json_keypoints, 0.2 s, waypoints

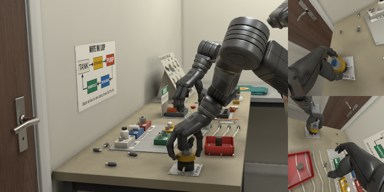R 435 -154 153, 0 0 -100, 76 65 0, 80, tips 15 -1 125, 24 94 125, 6 94 126, -10 40 66, -22 39 60. L 449 86 53, 3 -7 -100, -96 -29 0, 61, tips 15 -9 124, 24 -84 125, 7 -85 126, -10 -40 66, -22 -39 59. Base. Camera 427 1301 445, 12 -98 -17, -99 -12 -2
{"right": {"points": [434.9, -153.9, 273.3, 397.2, -186.5, 153.2, 473.3, -121.5, 153.4], "thumb": [14.9, -0.8, 124.5], "index": [24.0, 94.3, 125.4], "middle": [6.3, 94.3, 125.6], "ring": [-9.9, 40.5, 66.2], "little": [-21.6, 39.0, 59.8]}, "left": {"points": [445.9, 94.7, 172.3, 410.4, 74.6, 52.5, 487.7, 97.9, 52.8], "thumb": [15.1, -8.9, 124.4], "index": [23.8, -84.4, 125.4], "middle": [6.7, -84.9, 125.7], "ring": [-9.8, -40.1, 66.1], "little": [-21.5, -39.5, 59.2]}, "base": [0.0, 0.0, 0.000]}

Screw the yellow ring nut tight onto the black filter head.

{"right": {"points": [434.9, -154.4, 273.1, 397.2, -186.9, 153.0, 473.1, -122.1, 153.2], "thumb": [14.9, -0.9, 124.5], "index": [23.9, 94.5, 125.4], "middle": [6.2, 94.2, 125.6], "ring": [-9.9, 40.5, 66.4], "little": [-21.3, 39.1, 59.8]}, "left": {"points": [443.5, 90.3, 171.5, 421.8, 56.6, 51.5, 477.6, 114.5, 52.1], "thumb": [14.9, -9.1, 124.5], "index": [23.5, -84.1, 125.4], "middle": [6.7, -84.7, 125.7], "ring": [-9.8, -40.5, 65.8], "little": [-21.5, -39.6, 59.0]}, "base": [0.1, -0.1, 0.000]}
